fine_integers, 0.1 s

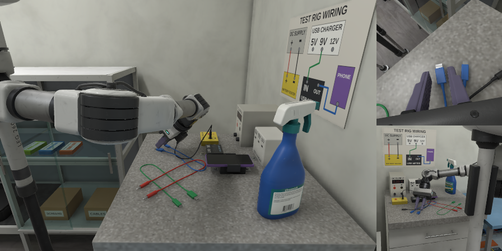R 590 283 34, -60 33 -73, 49 87 -1, 27. Base. Camera 737 -463 373, -6 94 -34, 100 6 0
59044,28327,3380,-6064,-23309,-2291,2653,0,0,0

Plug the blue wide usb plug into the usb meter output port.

58513,28525,1880,-6065,-23318,-2322,2706,-7,-6,-1
